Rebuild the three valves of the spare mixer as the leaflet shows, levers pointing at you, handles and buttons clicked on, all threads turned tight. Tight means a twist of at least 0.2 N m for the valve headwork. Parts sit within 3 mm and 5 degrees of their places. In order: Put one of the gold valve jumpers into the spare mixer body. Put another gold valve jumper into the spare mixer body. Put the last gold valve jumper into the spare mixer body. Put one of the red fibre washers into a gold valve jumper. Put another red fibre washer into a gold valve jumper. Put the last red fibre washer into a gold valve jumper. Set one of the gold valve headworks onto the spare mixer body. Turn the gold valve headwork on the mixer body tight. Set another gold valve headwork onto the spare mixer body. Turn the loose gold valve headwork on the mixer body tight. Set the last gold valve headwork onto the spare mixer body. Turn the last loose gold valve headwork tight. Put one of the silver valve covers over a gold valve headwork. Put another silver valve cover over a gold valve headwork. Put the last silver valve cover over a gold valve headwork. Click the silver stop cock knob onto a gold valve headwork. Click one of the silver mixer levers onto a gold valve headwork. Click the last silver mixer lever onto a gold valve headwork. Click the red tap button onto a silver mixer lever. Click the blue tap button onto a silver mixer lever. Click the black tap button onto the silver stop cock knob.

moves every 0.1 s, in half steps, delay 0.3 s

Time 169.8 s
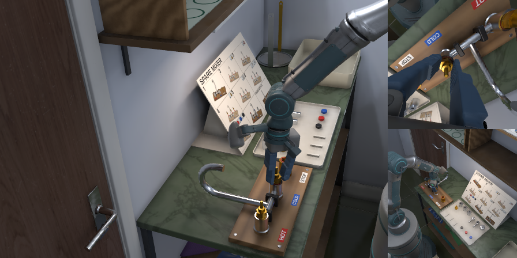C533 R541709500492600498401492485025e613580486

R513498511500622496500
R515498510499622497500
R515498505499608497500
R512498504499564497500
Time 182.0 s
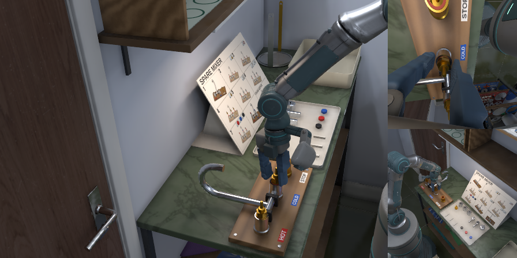C533 R548710498510599492579487440038e610582487

R497498519501378498500
R491498513503380499500
R490498506503412499500
R493496501503458499500
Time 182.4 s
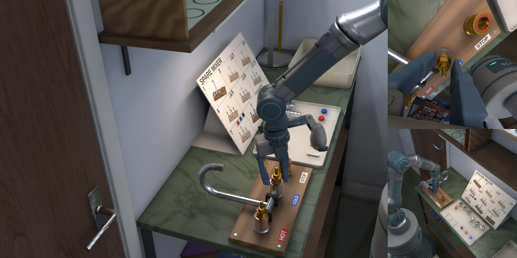C533 R549710502514599502597486519038e609582486

R496496498
hold
hold
R503498499500502500462
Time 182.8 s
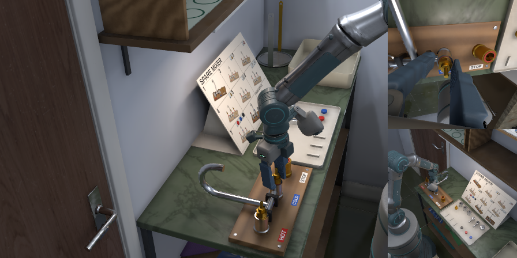C533 R547710504511599511569484571038e609582485

hold
R503498499
hold
hold
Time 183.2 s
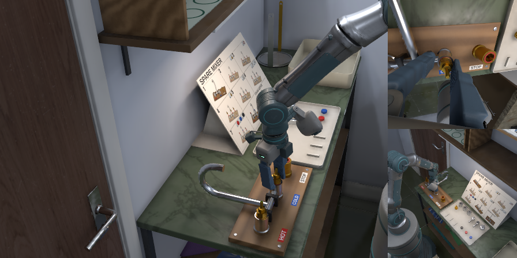C533 R547710504511599511569484571038e609582485

hold
R505496498499520502500
R507496495499544502500
R509496491500574500500
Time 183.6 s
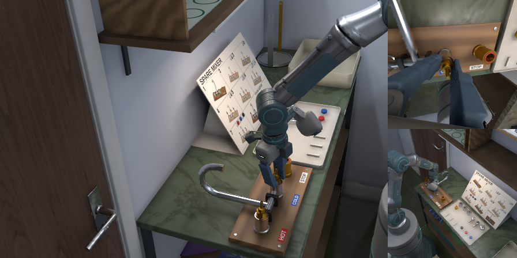C533 R547710504511599511569484570025e608582485

R508496488500596500500
R507496486500610500500
R504496484500614500500
R501496485500616500500
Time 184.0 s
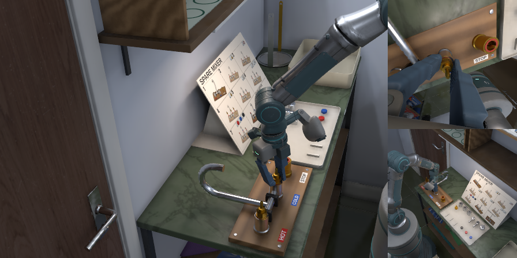C533 R548710503514599506590484541025e608583485

R498496486500616500500
R496496487500618500500
R492496489500618500500
R489496490500616500500
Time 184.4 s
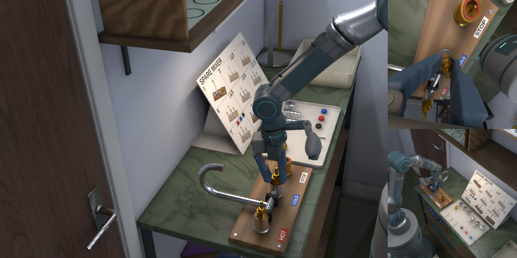C533 R548710500515599494592484465025e607583487

R487496494500616500500
R487496496500616500500
R487496500500616500500
R487496503500616500500
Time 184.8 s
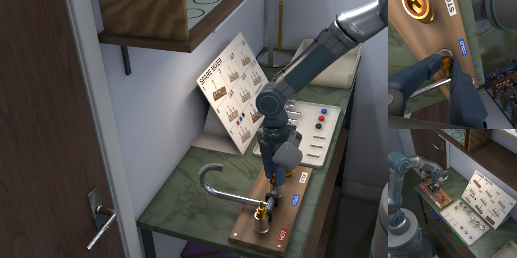C533 R546710498506599485537484409025e609583489

R487496507500616500500
R489496508502616501500
R490496511502616501500
R494496513502614501500
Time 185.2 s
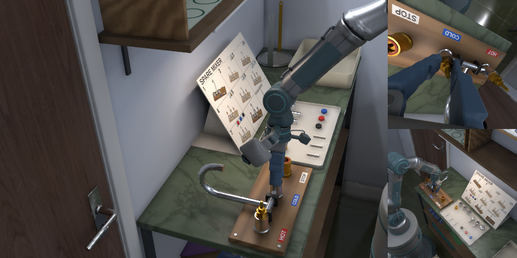C533 R543710497494599485459484410025e612581488

R496496513502610501500
R498496513502596501500
R501496512502582501500
R502496510502562501500
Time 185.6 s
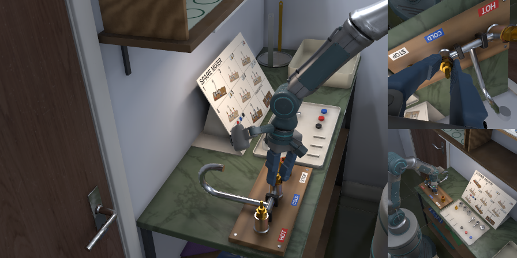C533 R541710499486599494407484467025e615580487

R503496508500548500500
R502496505500528500500
hold
hold
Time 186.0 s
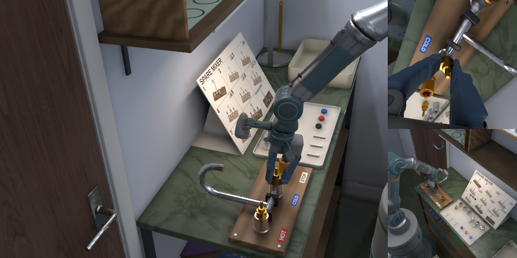C533 R541710501485599503403485517025e616579485

hold
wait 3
R502496501499504502510
R502496501499504502509
hold
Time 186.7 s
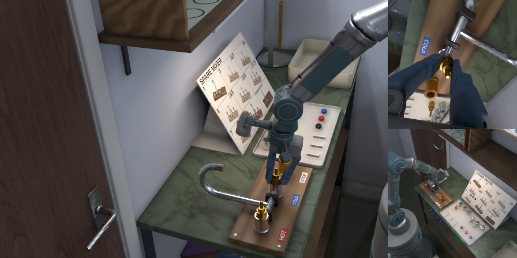C533 R541710502486599504404485525025e616579485

R504498502502502501500
hold
hold
hold
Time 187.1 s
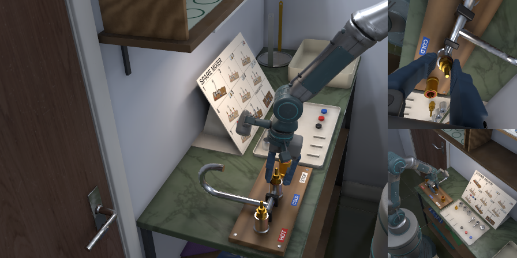C533 R541710502485599504405484526034e616579485

hold
R501488498
R500474500
R501454507500494500500
R508442520498486499500
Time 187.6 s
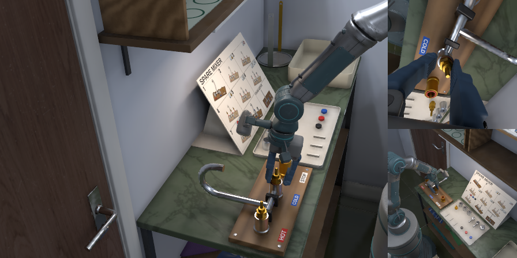C533 R541710502485599504405484526034e616579485

R518454554499460497500
R528478588500436496500
R533504608501422494500
R536516612501418494500
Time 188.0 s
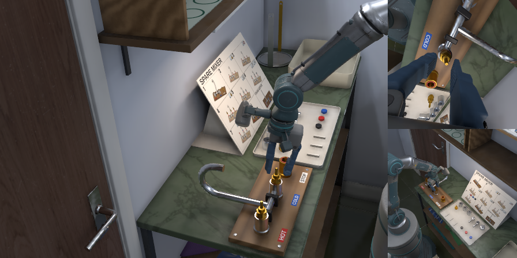C533 R541701504485599503403485520034e621578485

R537522610503416495500
R537524610502418496500
R537524610504418496500
R536524607504420496500
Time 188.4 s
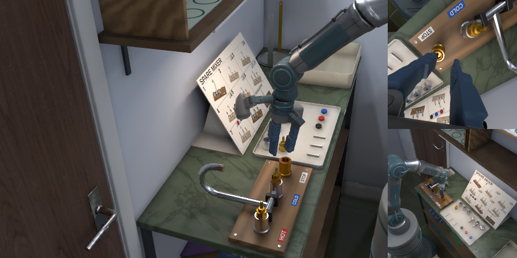C533 R547702526489599496406488467034e620579492

R531522594506430496500
R526520578504442497500
R519518552503460499500
R512514530503478499500
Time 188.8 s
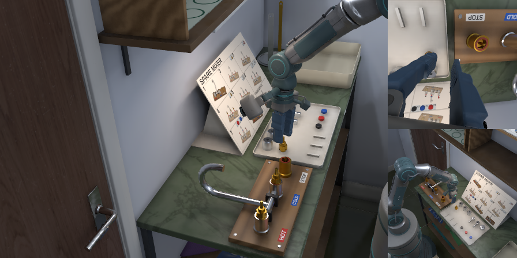C533 R554708547495600493438491422034e616583504

R505508512503492499500
hold
hold
R501498498502500501500
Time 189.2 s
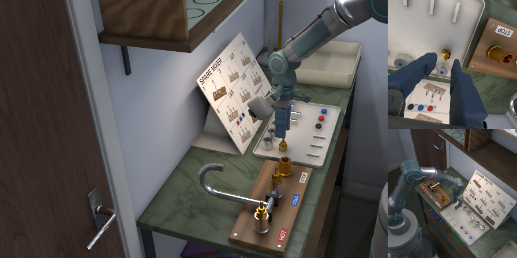C533 R557711557497600493459492409034e613587512

hold
hold
R503496499
hold
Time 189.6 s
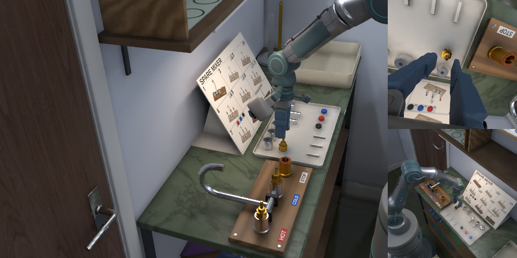C533 R557712557497600494459493409034e613587512

hold
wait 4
R505506498
R509514496
R509522496
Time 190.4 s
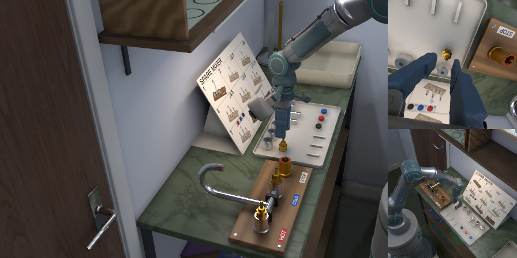C533 R557711557497600494459493409034e613587512

R507524495
R504526497
R504524497
R503526499
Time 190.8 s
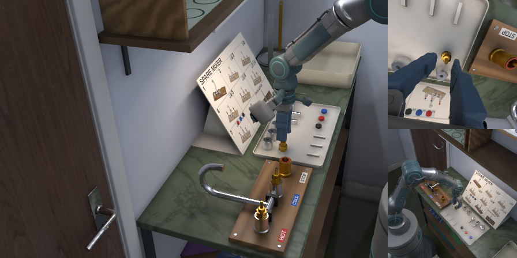C533 R558715557497600494459493409034e612587513

R503528499500500500500
R503528499
R504524502
R504514500
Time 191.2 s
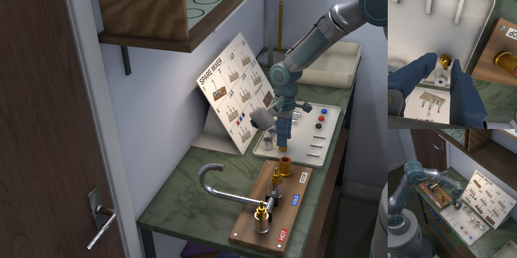C533 R558721556497600494459493409034e610589515

hold
R503500499
hold
hold
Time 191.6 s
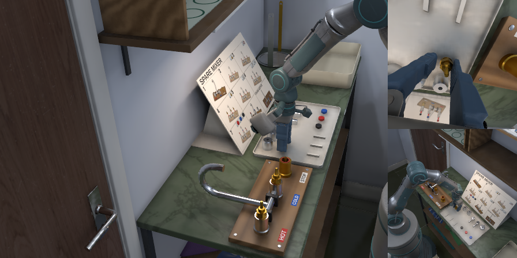C533 R558725557497600494459493409034e608591517

R503500499500500500466
hold
hold
hold
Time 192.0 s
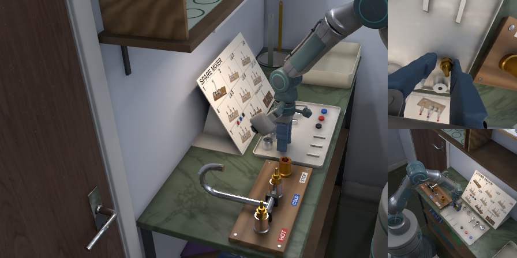C533 R558725557497600494459493409034e608591517

hold
hold
R503488499
R502476496500496500500
R502452492500480500500
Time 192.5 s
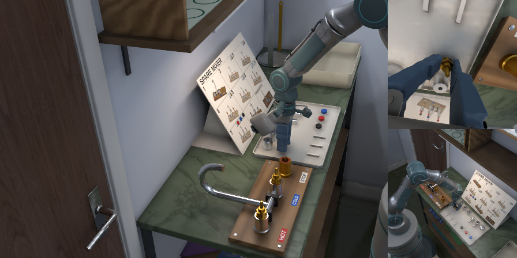C533 R558725557497600494459493409024e608591517

R503436481500458500500
R504436469500428500500
R505450458500406500500
R506466456498394499500
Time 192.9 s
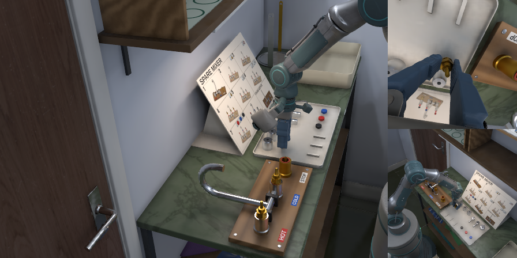C533 R559719556498600494467493406024e610589515

R504472455498392499500
R504476455498392499500
R505476453500392500500
R507478454500392500500
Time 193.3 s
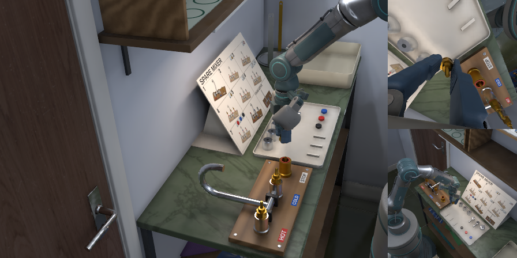C533 R559710548502600494531493405024e614584507

R507476454500392500500
R507478454499392497500
R504476455501392498500
R504478455500392500500
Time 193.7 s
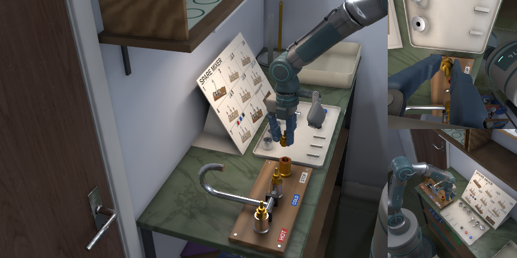C533 R560706539506600497588494453024e617582501

R506478456500394500500
R506482461498406499500
R503488468498422499500
R502496479499446502500
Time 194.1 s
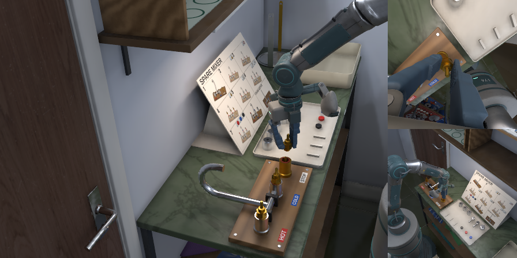C533 R561702530507600502596493526024e621579494

R503502486499466502500
hold
R504498497500496500500
R503498499
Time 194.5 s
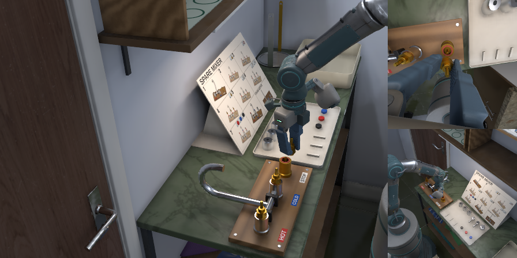C533 R561701524505600505573493568024e624577490

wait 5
R497498505501500498500
R493500510504500497500
R488504514504500497500
R486504515504500497500
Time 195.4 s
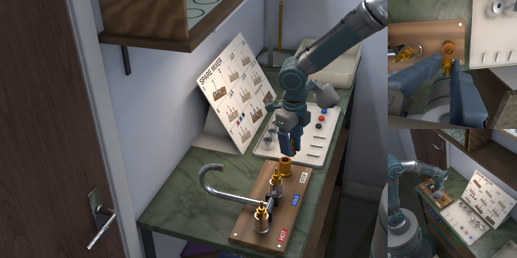C533 R561701524505600505570493571024e625577490

R489504513504500497500
R494504508
R501508503
R502512501
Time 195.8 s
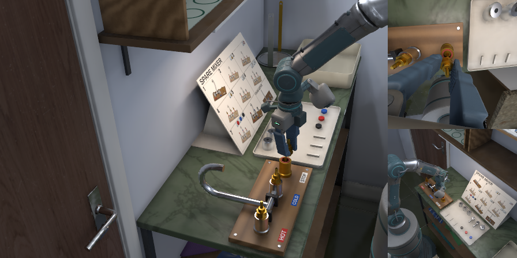C533 R559702526507600507570490571024e621578491

R502516501
R503520499
R503518499
R503516499
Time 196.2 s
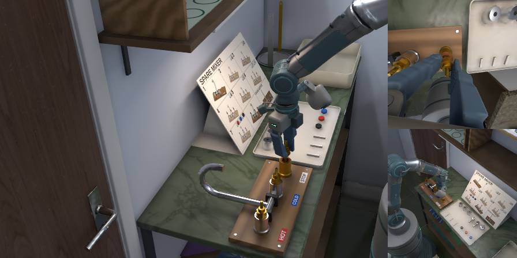C533 R557704527508599508570489571024e618579492

hold
hold
R504502497500522500500
R504502496500548500500
